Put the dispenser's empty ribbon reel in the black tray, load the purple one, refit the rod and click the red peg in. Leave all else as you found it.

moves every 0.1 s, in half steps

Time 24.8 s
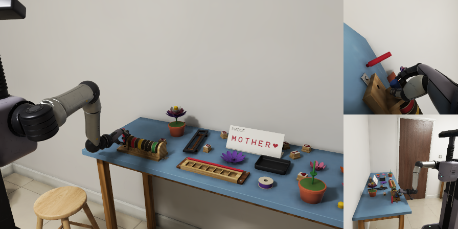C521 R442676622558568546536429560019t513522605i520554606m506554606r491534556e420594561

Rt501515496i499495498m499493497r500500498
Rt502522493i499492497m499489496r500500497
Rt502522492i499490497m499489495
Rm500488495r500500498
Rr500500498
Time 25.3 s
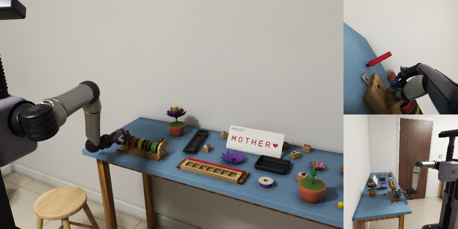C521 R442676622557568545536429560016t513525604i520554605m506553606r491534552e420594561

Rr500500498
Rr500500498
hold
Rr500501498
R488498505
R471498518
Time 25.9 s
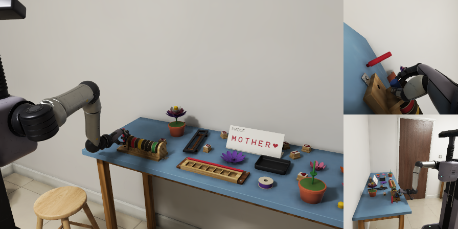C521 R442676623557568545536429560016t513525604i521554605m506553605r491535549e420594561

R450500529i498489496r500501498e493518502
R431498539e491526504
R423498545
R421498547e483536504
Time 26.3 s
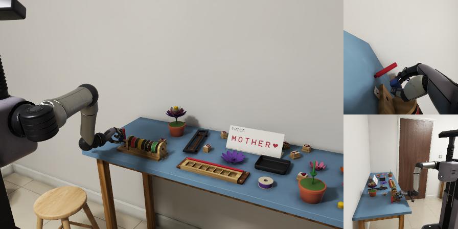C521 R434676628558568545536429560016t513525604i520553605m506553605r491536547e417598562

R426502544e483540502
R440504537497500495500e485544501
R457504525t501511497i499495499m499494498e485534501
R476504513t500501500i500500501m500499500e494522499
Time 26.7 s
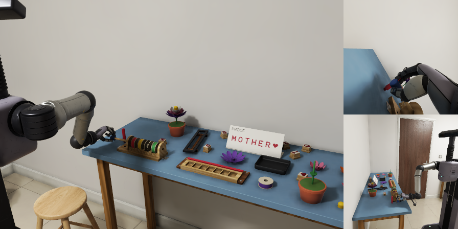C521 R421677635559568544535429561016t513524604i520553605m506553605r491536547e414605563

Rt500499500i500502500m500501500
Rt500498500i500502500m500503500
R500498500t500497499i500504499m500504499
Rt500492500i500508500m500509500r500499502
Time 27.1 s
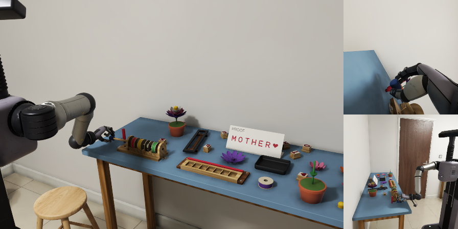C521 R420677636559568544535429561022t513522604i520556605m506556606r491536547e414607562

Rm500508500r500499504
Rt500495500r500499505
Rm499502500r500499505
Rr500499504
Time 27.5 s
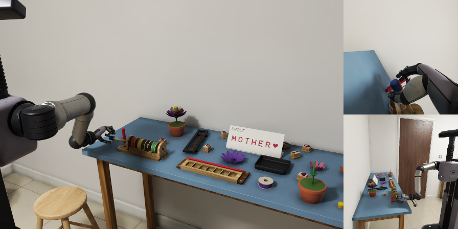C521 R420677636559567544535429561036t512515604i520563605m506564606r491534552e414607562

hold
Rr500500502
hold
hold
R487482487
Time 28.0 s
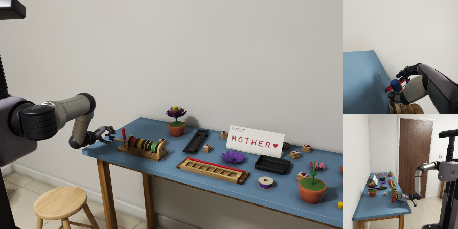C521 R420677636559567544535429561036t512515604i520563605m505564606r491534556e414607562

R477468476501502502500t500504501i500495500m500495500
R488464464508510510500i500494500m500494500
R511470462516518518500t500505500
R534480461521524524500m500498499
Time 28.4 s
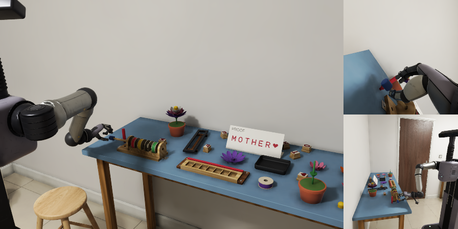C521 R419672630557569545544429555026t513519605i520558605m505558606r491534556e417601562

R546486462524526527500m500499500
R551490461524528528500t500501500
R551490461526528529500
R551490461526528529500
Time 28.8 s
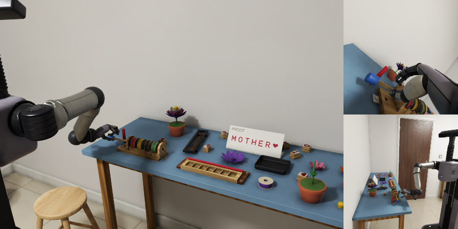C521 R428670624552572546563431535024t513521605i520557605m505558606r491534556e425600559

R550490463526528529500
R550490463524530528500
R550492463524530528500
R551492461524528528500
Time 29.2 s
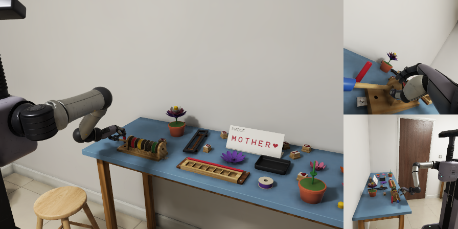C521 R437669617548574548579440513024t513521605i520557605m505558606r491534556e433599555

R551490461524528528500
R551490461524528528500
R551490461524528528500e554500457
R550490463526528529500
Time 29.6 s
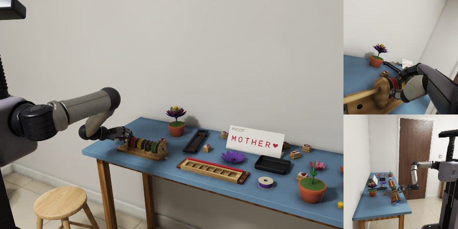C521 R446667611543574551589455491024t513521605i520557605m505558606r491534556e442598549

R551490461526528529500
R551490461524528528500
R549492460524528528500
R548492462524530528500
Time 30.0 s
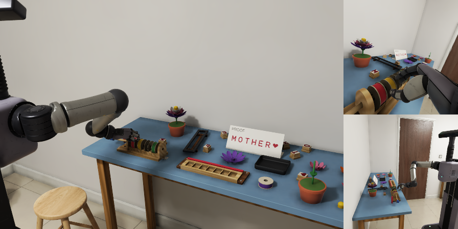C521 R455666604539573556592474470024t513521605i520557605m505558606r491534556e451598540

R548492462524528528500
R550490463524528527500
R547494466524526527500
R539506476518522521500
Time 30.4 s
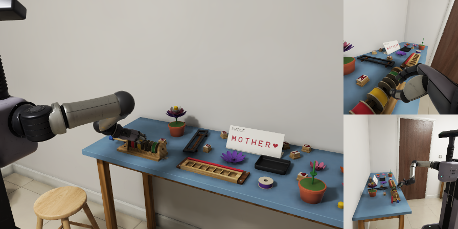C521 R463665598536571560588495453024t513521605i520557605m505558606r491534556e458597530

R527518490511514513500
R515518497
R506510501503502503500
hold
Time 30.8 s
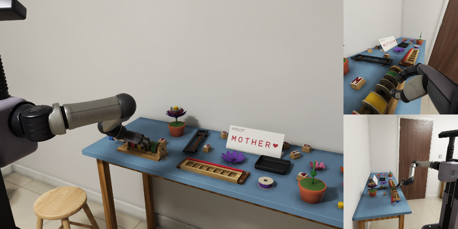C521 R466668598536571561586501449024t513521605i520557605m505558606r491534556e459599528

hold
R496498499
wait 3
R502508509
R506518516499502498500
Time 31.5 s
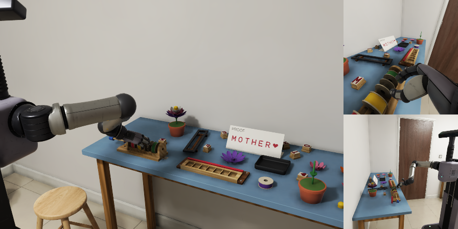C521 R466668598536570561586501449024t513521605i520557605m505558606r491534556e459599528

R509524523
R509524523
R504516515
hold
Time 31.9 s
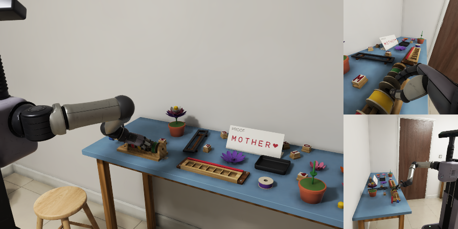C521 R468672602537571560585500448024t513521605i520557605m505558606r491534556e457602531

hold
Rt500504500i500495500m500495500
Rt500505500i500494500m500494500
Rt500505500i500494500m500494500
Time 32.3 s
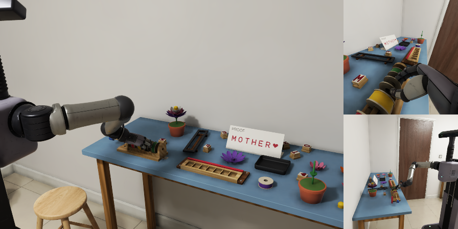C521 R468673602537571561585500448020t513522605i521554606m505555606r491534556e457602532

Rt500503499i499498499m500499499
Rt501508498i499497499m500497498r500500499
Rt501513496i499495498m500495497r500500497
Rt501514496i499494498
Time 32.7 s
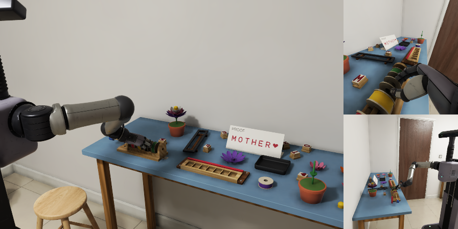C521 R468673602537571561585500448018t513523605i520554606m505554605r491534554e457602532

Rt501514496i499493498m500494498
Rr500500498
Rr500500498
Rr500500498
Rr500500498
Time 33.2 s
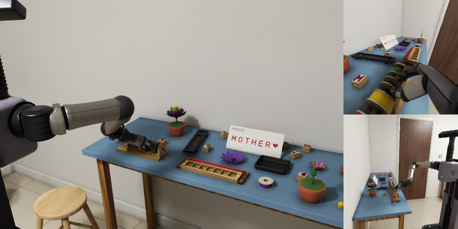C521 R468673602537571561585500448017t513524604i520554605m506554605r491534550e457602532

hold
Rr500501498
hold
R500500502
Rr500501498
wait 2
R497480497
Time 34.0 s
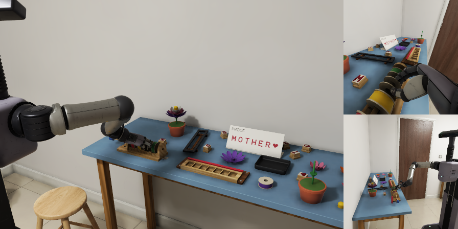C521 R468672602537571560585500448017t513524604i520554605m506554605r491536547e457602532

R492460490
R481434475e520470468
R477418459499498498500
R494402466495490488500
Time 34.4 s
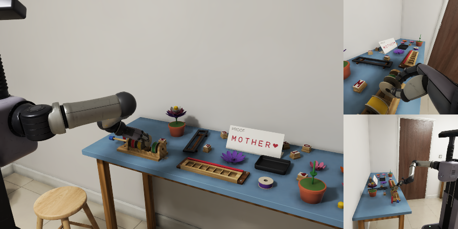C521 R466661597537571561586499449017t513524604i520554605m506554605r491536547e459597527

R521396480490480481500
R544394496488472474500
R554396505487468470500
R558398508487468468500
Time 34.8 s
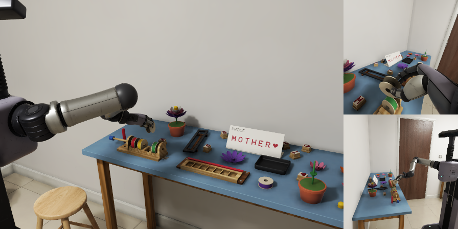C521 R473643597537569562592482464017t513524604i520554605m506554605r491536547e462587518

R558398508487468468500
R558400508487468468500
R553406509487470470500
R544424506490476475500e505486452
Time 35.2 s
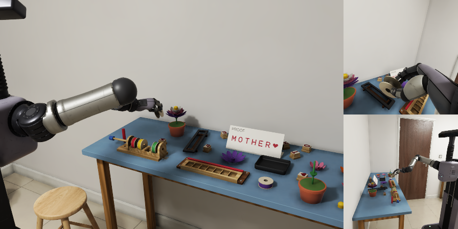C521 R484627598538567563592463484017t513524604i520554605m506554605r491536547e464580508

R532442506492482482500e503490464
R518466502e501494478
Re500498490
R500494500
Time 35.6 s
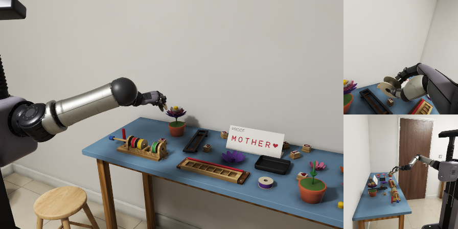C521 R487621598538567564590458490017t513524604i520554605m506554605r491536547e464578503

hold
hold
hold
B501497499
B505490497
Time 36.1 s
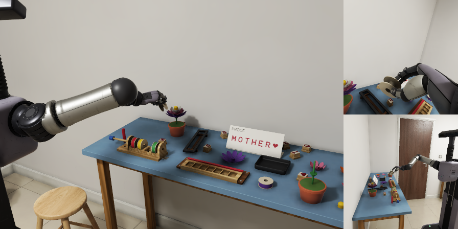C521 R488621598539567564590457490017t513524604i520554605m506554605r491536547e464579503

R500500500 B510481493
B515470489
B519461486
B522453484
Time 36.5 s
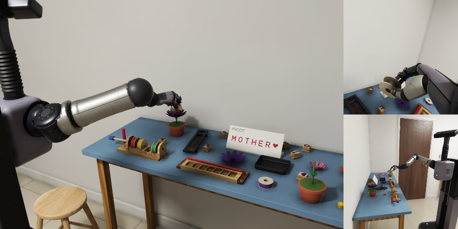C521 R507621592541567562590458487017t513524604i520554605m506554605r491536547e478579498

B525448482
B527444480
B528442479
B528441479
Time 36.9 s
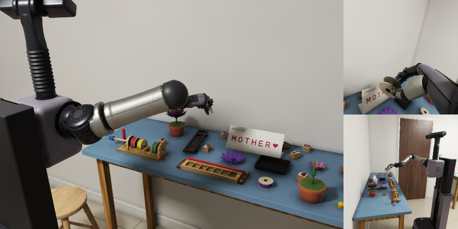C521 R541621580544567560589458481017t513524604i520554605m506554605r491536547e504579488

B527443480
B525447481
B523453483
B520460486
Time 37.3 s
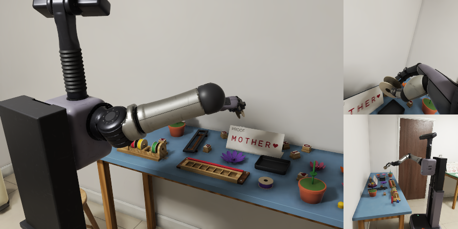C521 R570621566548567557588458476017t513524604i520554605m506554605r491536547e529579477

B515468489
B510478492
B506489496
hold
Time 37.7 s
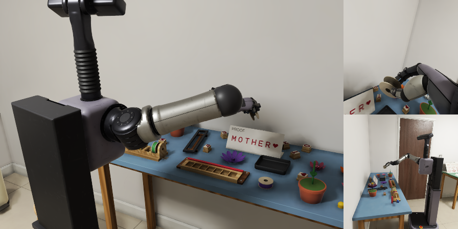C521 R580621561549567556587458475017t513524604i520554605m506554605r491536547e540578472

hold
hold
hold
hold
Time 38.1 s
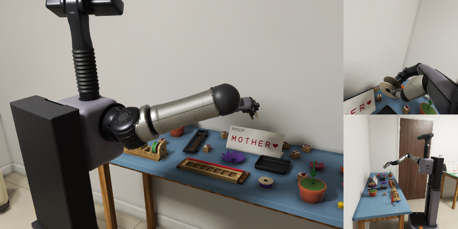C521 R579621562549567556587458475017t513524604i520554605m506554605r491536547e540579472

hold
hold
hold
hold
hold
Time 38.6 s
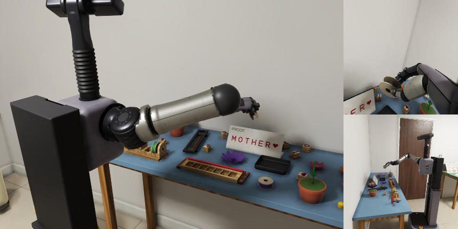C521 R579621562549567556587458475017t513524604i520554605m506554605r491536547e540579472

R506514499497496495500
R518534500494490490500
R533558500489482485500
R543576500486476480500
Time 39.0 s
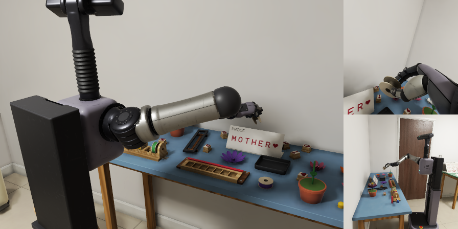C521 R583628562549566557586452483017t513524604i520554605m506554605r491536547e541581472

R549588500485472478500
R552594498483470475500
R552596498484470473500
R552596498484470473500
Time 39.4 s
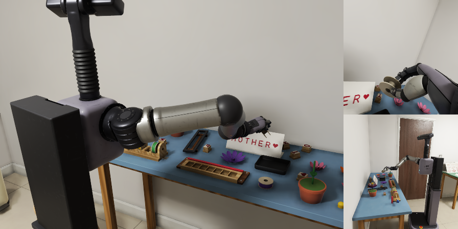C521 R593644562549564559579438502017t513524604i520554605m506554605r491536547e542587474

R549592500485472476500
R546584499485474478500
R535568498488480483500
R525548498491484487500
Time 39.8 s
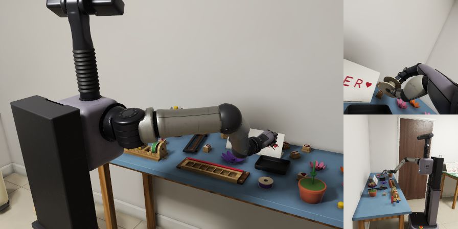C521 R601658562548564561569430519017t513524604i520554605m506554605r491536547e543596480

R515526499
R504510499497496495500
hold
R498498500
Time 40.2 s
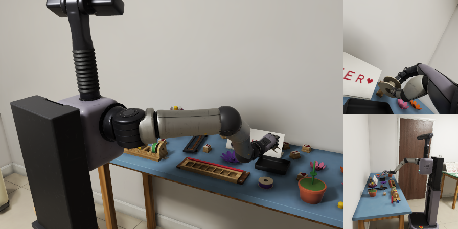C521 R602661561548563561567429522017t513524604i520554605m506554605r491536547e543599481

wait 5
R498496500
hold
hold
hold
R498516500
R498534500502500500500t502513496m499493497r500501500
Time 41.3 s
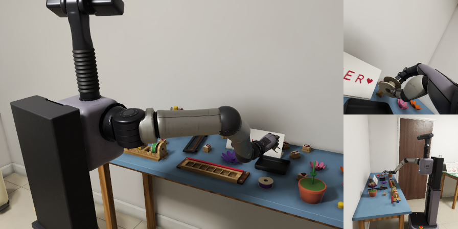C521 R602661561548563561567429522017t513524604i520554605m506554605r491536547e543599482

R498552500e496540517
R498556500e495546521
R499550498500500502500e494538515
R498540500
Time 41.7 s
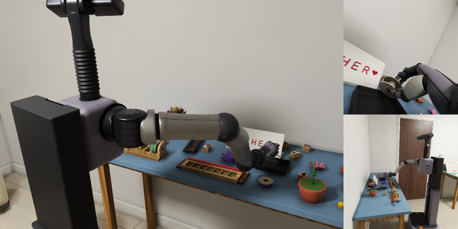C521 R603671561547563561567429521017t513524604i520554605m505553605r491536547e542606485

R496532499
R496526499t501510498i499495499m500496499
Rt500503500i500498500m500498500
R498506501t500499500i500501500m500501500
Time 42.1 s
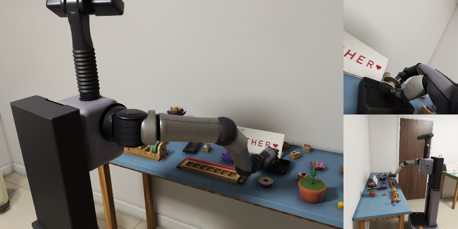C521 R602676561547564561568430522018t513523605i520554606m505554606r491536547e541609487

Rt500498500i500502500m500502500
Rt500497499i500503499m500503499
R498498500t500496500i500504500m500504500
Rt500495500i500506500m500506500r500499504
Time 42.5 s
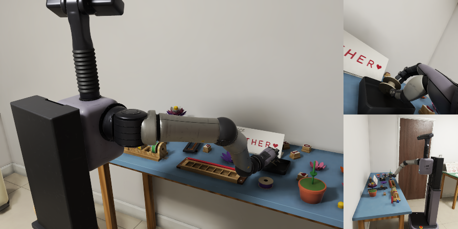C521 R603676561547564561568430522024t513520604i520557605m505557605r491536547e541610487

Rt500497500r500498505
Rr500498506
Rr500499504
Rr500499503
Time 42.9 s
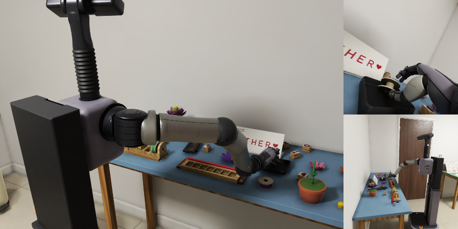C521 R603676561547564561568430522032t513517604i520562606m505562605r491534553e541610487

Rr500500502
hold
hold
R492486492
R484474482
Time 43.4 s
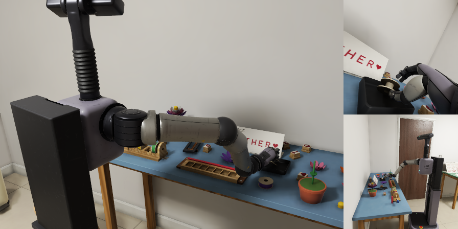C521 R602675561547564561568430522032t513517604i520562606m505562605r491534555e541609487

R479466474
R478468470501498502500t500496500i500504500m500504500
R481476467504496509500t500487500i500512500m500512500
R485484461505494520500t500483500i500516500m500516500
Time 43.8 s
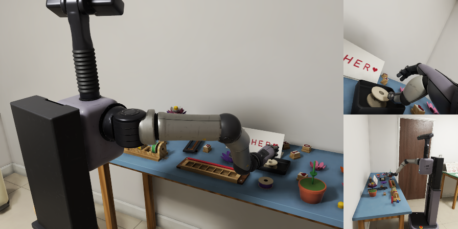C521 R599670555544564562570431522047t513510604i520569606m505569606r491534555e543604479

R489492454507492529500t500487500
R490500446508490535500
R491504442509490539500
R491508442510490542500
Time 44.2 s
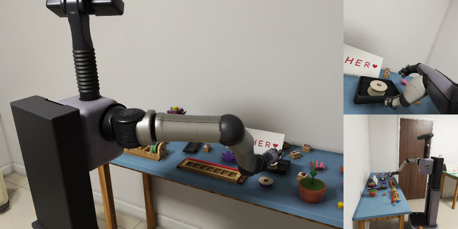C521 R597671546527569568581446523066t513500604i520578606m505578605r491534555e543600468

R491506442510490542500
R491508442510490544500
R493506443510488544500
R493508443510488542500
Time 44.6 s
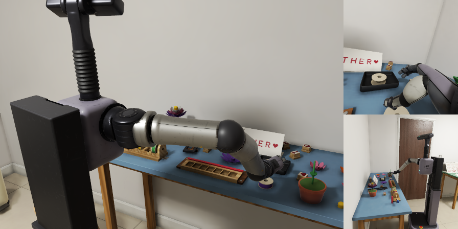C521 R595672538507568573590465525066t513500604i520578606m505578605r491534555e541600457

R494510441510490542500
R494510441510490542500
R493510445509490541500
R492510449507490539500
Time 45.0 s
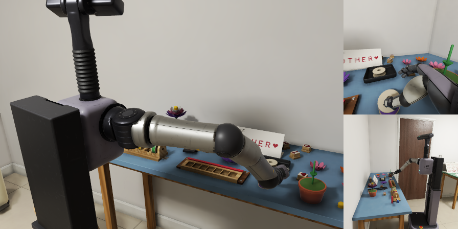C521 R594674526484562577595488530066t513500604i520578606m505578605r491534555e539600451

R493508461507492532500
R493506471505494524500e501496506
R496502485
hold
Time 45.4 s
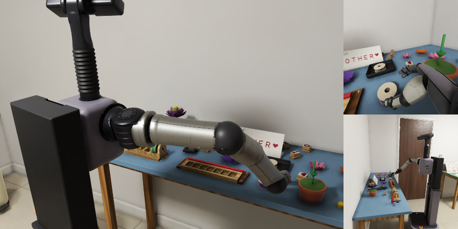C521 R593675522473557578595500533066t513500604i520578606m505578605r491534555e539599452

hold
hold
R498498501
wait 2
R492512515
R487526528
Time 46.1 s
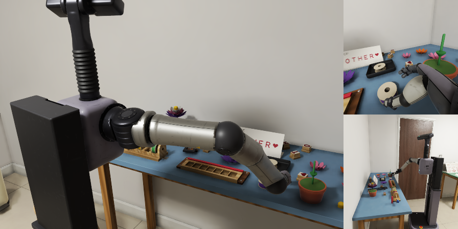C521 R593675522473557578595500533066t513500604i520578606m505578605r491534555e539599452

R485536536
R485538536
R487534530500502500500
R488528524
